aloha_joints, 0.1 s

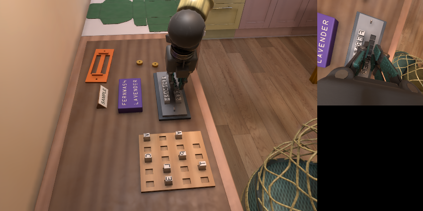R joints 120 15 53 108 -76 -75 -24, 671 -11 64, 8 -33 -94, -97 -25 0, 15. Torso joints 527. Camera 630 606 555, 11 -71 -70, -99 -16 1
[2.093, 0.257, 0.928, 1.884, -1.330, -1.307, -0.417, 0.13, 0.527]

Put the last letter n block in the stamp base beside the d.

[2.089, 0.256, 0.923, 1.884, -1.335, -1.300, -0.414, 0.09, 0.527]
